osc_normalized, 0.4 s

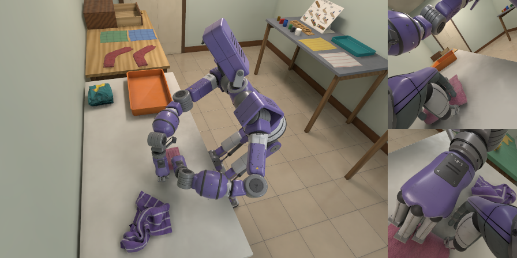R 527 187 38, 0 -35 -94, 0 94 -35, 25, tips 15 27 124, 21 67 125, 4 67 125, -13 68 121. L 441 175 36, -1 -35 -94, 0 94 -35, 18, tips 15 -33 124, 21 -66 125, 4 -66 125, -12 -63 121. Base. Camera 619 855 1034, -23 -66 -71, -96 28 5

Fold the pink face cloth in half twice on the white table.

[-0.003, 0.004, 0.002, 0.005, 0.012, 0.000, 0.48, 0.000, 0.000, 0.000, 0.000, 0.000, 0.000, 0.000, 0.000, 0.000, 0.000, 0.000, 0.000, 0.002, 0.006, -0.002, 0.000, 0.000, 0.000, 0.49, 0.000, 0.000, 0.000, 0.000, 0.000, 0.000, 0.000, 0.000, 0.000, 0.000, 0.000, 0.000, 0.000, 0.000, 0.000]
